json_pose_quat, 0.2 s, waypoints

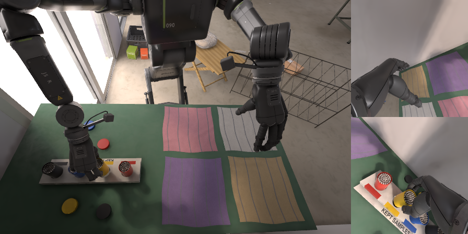R 501 -411 915, 0 -1 -100, 100 0 0, 37, tips 14 17 124, 24 70 125, 6 68 126, -10 43 56, -22 42 51. L 577 59 1136, 0 0 -100, -100 0 0, 96, tips 15 12 123, 21 -106 124, 4 -106 125, -13 -107 122, -28 -104 102. Base. Camera 739 -220 1529, -52 19 -83, 26 96 6
{"right": {"position": [0.501, -0.411, 0.915], "rotation": [0.002, 0.708, 0.706, -0.003], "gripper": 0.037, "thumb": [0.014, 0.017, 0.124], "index": [0.024, 0.070, 0.125], "middle": [0.006, 0.068, 0.126], "ring": [-0.010, 0.043, 0.056], "little": [-0.022, 0.042, 0.051]}, "left": {"position": [0.577, 0.059, 1.136], "rotation": [0.001, 0.708, -0.706, 0.000], "gripper": 0.096, "thumb": [0.015, 0.012, 0.123], "index": [0.021, -0.106, 0.124], "middle": [0.004, -0.106, 0.125], "ring": [-0.013, -0.107, 0.122], "little": [-0.028, -0.104, 0.102]}, "base": [0.000, 0.000, 0.000]}

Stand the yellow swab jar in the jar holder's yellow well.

{"right": {"position": [0.501, -0.410, 0.910], "gripper": 0.022, "thumb": [0.015, 0.032, 0.122], "index": [0.023, 0.063, 0.124], "middle": [0.006, 0.061, 0.124]}}
